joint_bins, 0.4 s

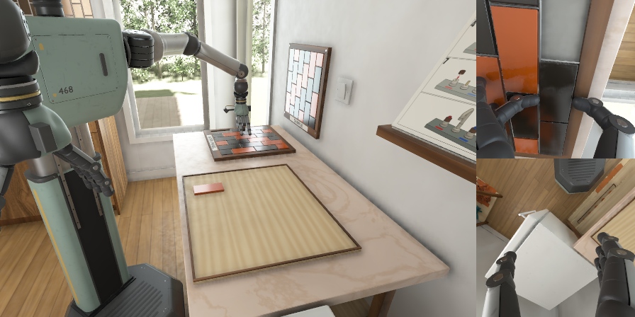R joints -36 135 44 116 -71 30 61, 469 -290 290, 0 0 -100, 0 100 0, 126, tips 0 -75 145, 23 74 147, 0 74 147, -23 74 147. L joints 79 105 -112 68 -59 17 11, 168 778 20, 3 -3 -100, -70 71 -4, 47, tips 0 34 129, 23 -102 129, 0 -31 130, -23 -97 134. Torso joints 791. Base. Camera 860 -426 520, -46 77 -44, 86 51 0

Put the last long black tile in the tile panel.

128 127 128 128 128 127 128 255 128 128 128 128 128 128 128 128 128 128 128 128 136 139 149 142 103 113 125 101 128 127 128 128 128 128 128 129 128 128 127 126 129 128 128 128
